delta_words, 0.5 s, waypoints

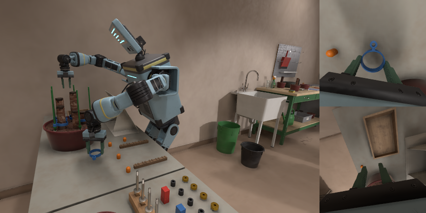R -718 230 1365, 0 100 0, 87 0 49, 34. L -331 499 869, 0 100 0, -100 0 2, 63. Base. Camera 1301, 1 25 97, 100 -4 0

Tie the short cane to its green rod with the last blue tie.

R right 1 down 1 L down 16 tipaway 0 close 9 B500500500
